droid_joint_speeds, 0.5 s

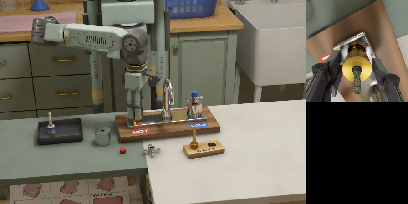R joints 69 109 -73 127 -65 91 -7, 581 -6 78, 0 0 -100, -92 39 0, 48. Torso joints 595. Camera 2087 -123 838, -89 10 -44, 12 99 -2

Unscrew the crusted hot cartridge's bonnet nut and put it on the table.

[0.00, -0.01, 0.00, 0.00, 0.00, 0.01, 1.99, 0.60, -0.001]
